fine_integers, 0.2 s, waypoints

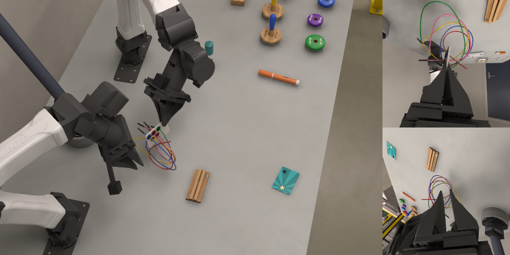R 228 -159 171, 33 29 -90, -77 -46 -43, 15. L 257 -22 162, -31 -68 -67, 85 -51 12, 2. Camera 544 -771 1278, -16 55 -82, 97 23 -4
22802,-15920,17148,-23658,13109,-2045,1500,25726,-2197,16188,21977,11686,-8811,236

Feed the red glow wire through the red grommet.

22897,-16996,16012,-23247,13829,-2307,1500,25236,-2114,15294,20833,13614,-9252,0
